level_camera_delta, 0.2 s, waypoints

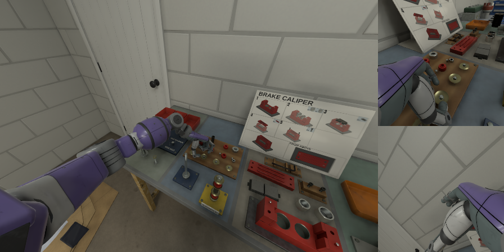R 345 55 216, -75 9 66, 63 -21 75, 96, tips 15 -12 123, 21 106 124, 4 106 125, -13 107 122. L 74 495 384, 20 86 -46, -93 2 -37, 23, tips 16 -20 107, 17 -73 108, 6 -43 74, -10 -40 66. Base. Camera 523, 0 63 78, 100 0 0

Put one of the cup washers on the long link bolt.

R500500500 L501513497500500500501t500500500i500500501m500500499r500500500 B500500500
